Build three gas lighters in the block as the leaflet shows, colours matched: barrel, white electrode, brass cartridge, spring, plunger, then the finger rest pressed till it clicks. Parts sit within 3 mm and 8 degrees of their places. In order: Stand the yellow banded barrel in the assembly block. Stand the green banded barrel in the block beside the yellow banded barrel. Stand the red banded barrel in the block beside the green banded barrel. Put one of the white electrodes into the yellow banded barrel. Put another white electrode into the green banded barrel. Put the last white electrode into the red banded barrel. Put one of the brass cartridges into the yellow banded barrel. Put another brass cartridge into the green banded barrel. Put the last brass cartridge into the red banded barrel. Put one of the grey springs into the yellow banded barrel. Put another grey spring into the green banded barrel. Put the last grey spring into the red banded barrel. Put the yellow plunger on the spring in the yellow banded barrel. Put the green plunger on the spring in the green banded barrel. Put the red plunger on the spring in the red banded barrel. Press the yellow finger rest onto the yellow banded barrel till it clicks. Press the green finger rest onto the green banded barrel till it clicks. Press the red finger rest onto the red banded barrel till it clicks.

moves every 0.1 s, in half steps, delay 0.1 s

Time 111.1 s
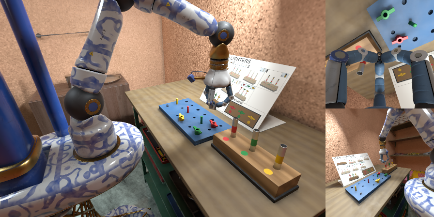C527 R544573391500600500559500581007t500488631i510506631m490505631e468479398

R559476414
R559478414
R557484415e556528476
R552492423e554532477
R544502433e548530476
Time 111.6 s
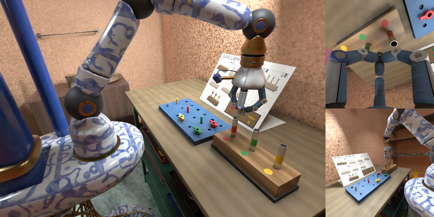C527 R559568368499600500559500581007t500488631i510506631m490505631e482485392

R530514454e535524480
R517522472e521516489
R508516487e509508496
Re503502501
hold
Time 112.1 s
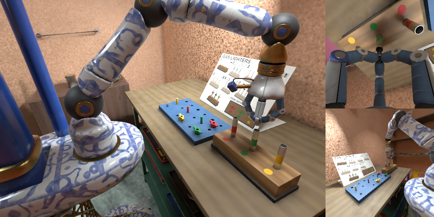C527 R565571359500600500559500581007t500488631i510506631m490505631e491491387

hold
R500508500
R497516499502500499500
R498516501
R500512500
